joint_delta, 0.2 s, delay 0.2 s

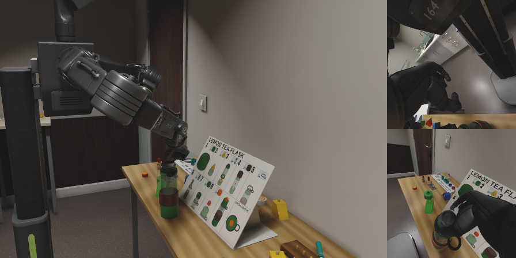R joints 43 82 -77 127 86 -26 10, 351 -203 210, -24 39 -89, 85 52 -1, 32, tips 13 9 105, 13 70 105, 5 36 58, -8 35 51, -18 33 46. L joints 79 9 -88 113 -71 66 119, 243 -112 318, 1 -13 -99, 92 40 -4, 18, tips 13 -18 91, 14 -60 91, 5 -36 62, -8 -33 55, -18 -33 50. Torso joints 924. Base. Camera -9 -1190 586, 40 88 -24, 91 -41 2

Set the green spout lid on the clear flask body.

R518524522529527477499501t499500500i499501500m500500504r500500502l500500503 L500500500500500500500501t500500500i500500500m500499499r500500500l500500500 B500500500
